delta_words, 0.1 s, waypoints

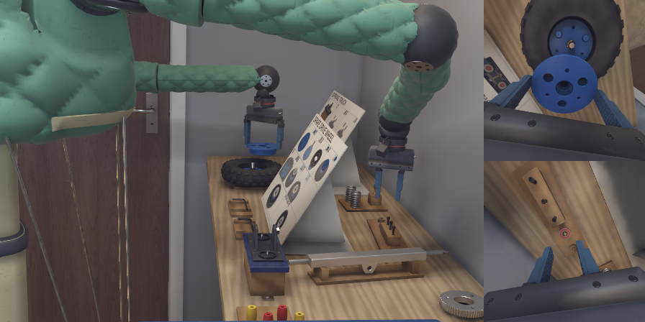R 395 491 1625, 0 100 0, -96 0 29, 40. L 84 468 2073, 0 100 0, -85 0 52, 107. Base. Camera 591, 1 25 97, 100 -3 0

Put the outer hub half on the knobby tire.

R right 1 down 8 near 1 tipaway 0 L away 1 close 10 B500499501
